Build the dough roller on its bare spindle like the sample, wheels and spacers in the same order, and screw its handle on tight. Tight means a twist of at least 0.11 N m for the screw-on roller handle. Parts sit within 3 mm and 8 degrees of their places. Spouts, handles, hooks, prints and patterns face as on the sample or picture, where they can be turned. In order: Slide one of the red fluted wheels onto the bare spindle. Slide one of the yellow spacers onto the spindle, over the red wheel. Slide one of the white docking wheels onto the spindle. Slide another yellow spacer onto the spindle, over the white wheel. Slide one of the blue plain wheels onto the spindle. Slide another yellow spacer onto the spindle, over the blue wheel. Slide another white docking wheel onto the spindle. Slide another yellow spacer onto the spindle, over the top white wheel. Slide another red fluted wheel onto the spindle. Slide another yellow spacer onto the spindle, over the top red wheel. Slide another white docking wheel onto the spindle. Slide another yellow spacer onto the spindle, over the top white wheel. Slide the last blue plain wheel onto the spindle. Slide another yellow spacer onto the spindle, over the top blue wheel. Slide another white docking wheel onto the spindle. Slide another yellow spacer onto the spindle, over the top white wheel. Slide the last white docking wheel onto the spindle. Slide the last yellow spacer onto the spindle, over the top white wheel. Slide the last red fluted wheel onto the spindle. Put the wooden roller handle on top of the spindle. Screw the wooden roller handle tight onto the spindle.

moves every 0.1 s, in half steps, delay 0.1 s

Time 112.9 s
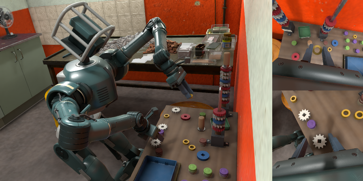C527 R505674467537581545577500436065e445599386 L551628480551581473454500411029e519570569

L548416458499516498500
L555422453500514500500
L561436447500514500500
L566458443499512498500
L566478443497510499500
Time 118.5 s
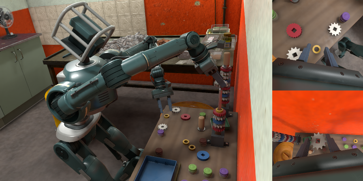C527 R575606458558581494489500401050e475574430 L522677520512587451403500476042e509606618

R501506502 L499522498
R502510506 L499540496e511528489
R503518503 L499536496
R501522502 L500520500500500500482
R500524500
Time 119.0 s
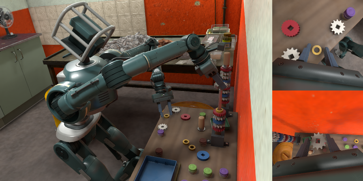C527 R575609459558581494489500401050e476575430 L522684519512587451403500476036e511610616

R500530500
R499544498
R497558499
R497572499e506516489 L500500500500498500494
R500578500e506516493
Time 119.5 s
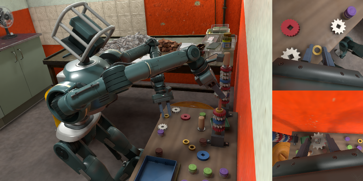C527 R575623459558581494489500401050e477579426 L522684519512587452403500475028e511610616

R500568500e509520495
R498550501
R498530501
R500514500501500502514
R500504500
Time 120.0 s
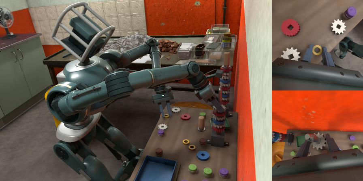C527 R575635459558581494489500401053e478582425 L522684519512587452403500475028e511610616

hold
hold
hold
hold
R475496503 L500482500
R449496502 L501460497
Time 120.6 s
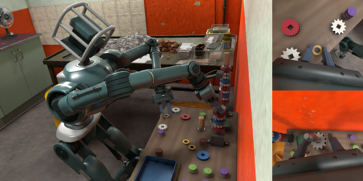C527 R573635459558582494489500401064e477581424 L522682519512587452403499475028e511610617

R433512492500502500500 L511438485
R429538478500504500500 L523426472502502499500
R446566461500510500500 L537420458e526454462
R467584448500516500500 L545420451500500500500e529450452
R481596445501518502500 L551422444
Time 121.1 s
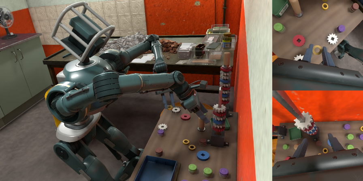C527 R558647452558581490482500402064e470579414 L530662510512587452403500475028e515600610

R487596445501518502500 L553424443500496500500
R490590450500514500500e506556472 L553424443500492500500
R490584457e504558471 L552424441497490499500
R495566470500502500500e504544481 L552424441499488498500
R498546484e504536488 L553424443500484500500
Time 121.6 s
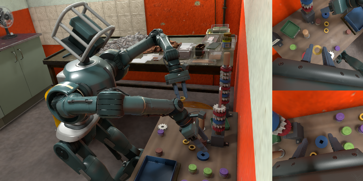C527 R556671439556581484472501404064e471593407 L545641494516587453405500468028e522589594

R497524493e501524491 L553424443500484500500
L553424443499484498500
L553424443499484498500
L552426441498484501500
L555430438498484501500
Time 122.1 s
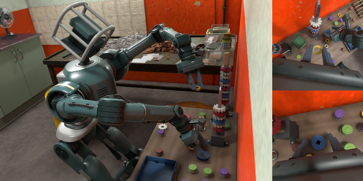C527 R556674438556581484472500404064e471596406 L560620478522587456411499454028e524580574

L557436435499486498500
L557450431499488498500
L553468432499490498500
L543486445
L530498461
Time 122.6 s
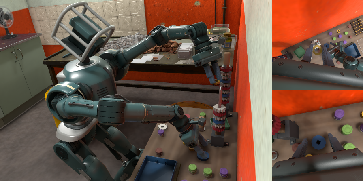C527 R556674438556581484472500404064e471595406 L574609461527587458416500446028e522579547

L518502480
L506502493
L501500502500498500500
L501500502
hold
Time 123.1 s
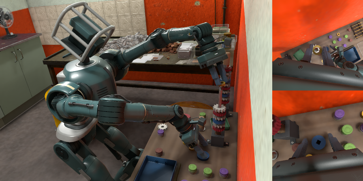C527 R556674438556581484472500404064e471595406 L576609459527587458417500445028e522579543

R500502500 L500502500
R497512503 L497506499
R496522506 L497510497
R496528506 L497514499
R499528503 L500518500
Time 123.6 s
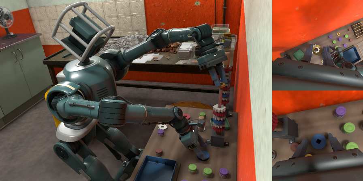C527 R555679439556581484472500404064e472598406 L575612458527587459417500445028e522580544

R500520500 L500522500
R500512500500500500480 L500528500
R500504500 L500538500
L500552500
L502564499e509516514
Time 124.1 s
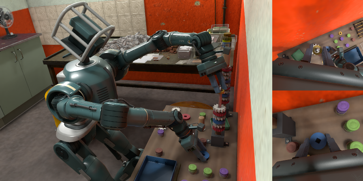C527 R555681439556581484472500404049e473600407 L575623458528587459417500445028e525584546

L500570500
L500560500
R500500500500500500494 L500544500
L500526500
L500512500500500500513
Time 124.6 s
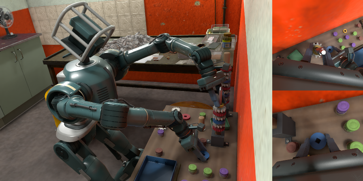C527 R555681439556581484472500404049e473600407 L575635458527587459416500445028e527588548

L500504500
hold
hold
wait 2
R500482500 L487498518
R500460500 L476494537
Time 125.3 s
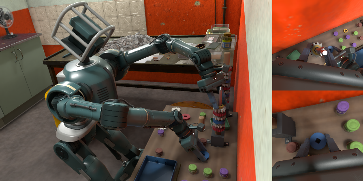C527 R555681439556581484472500404049e472599406 L575636458527587459416500445041e527588550

R500432500e487460499 L466496558
R500416500e484448502 L459506571500498500522
R502400499 L456518581
R503394501 L457530583500498500500
R504392505500490500500 L460544580500496500500
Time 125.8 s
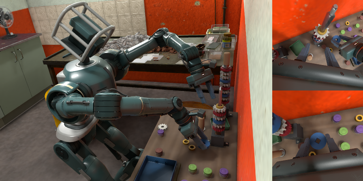C527 R555659439556581484472500404049e467586406 L564638477528586458417500444057e526584573

R507392506500478500500 L464548578500494500500
R510392509500470500500 L464552578503492501500
R514394514500468500500e480474497 L465552576503492501500e481512567
R518392519500464500500e489478504 L465552578501494502500e477516569
R524394523499462498500e500486511 L464550578500494500500
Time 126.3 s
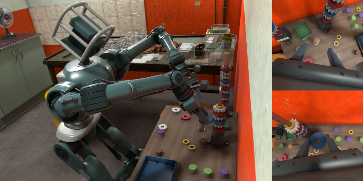C527 R557629442558581497495500400049e461579404 L554651498531587460421500439063e521588594

R533402530499464498500 L464552578500492500500
R542412542500466500500 L465552576500494500500
R552438553500470500500 L465552578501496502500
R558466557499476498500 L467552575e458556570
R552488546499484498500 L468552568e455556562
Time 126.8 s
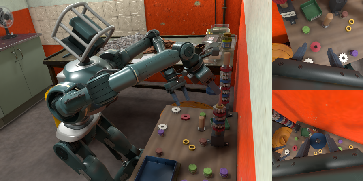C527 R568606453556581516527501404049e471578417 L543665520532586462424500435063e511600614

R536500533 L472548560e453552557
R519502516499498498500 L482542541e466542534
L490534523
L495520510
hold
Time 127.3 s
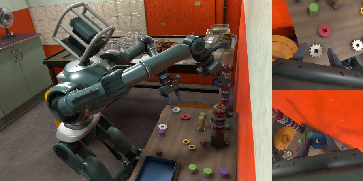C527 R575606459555581519532500405049e476580423 L538676532532587462424500435063e503609623

L500500500500498500500
hold
hold
R501504502
R501510504
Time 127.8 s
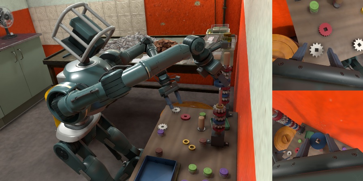C527 R575606459555581519532500405049e476580423 L537677532532587462424500435063e504609623

R501520504
R500526500
R499532498
R498538501
R498554501
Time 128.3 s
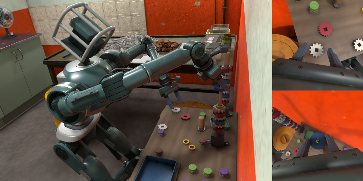C527 R575613460555581519532500405049e476583421 L538677532532587462424500435063e504609623

R500568500
R500566500
R498556501
R498536501
R500520500500500500513
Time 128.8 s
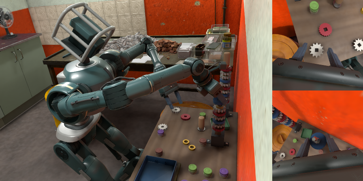C527 R575629460556581519532500405049e476589417 L538677532532587462424500435063e504609623

R500506500
R500502500
hold
hold
hold
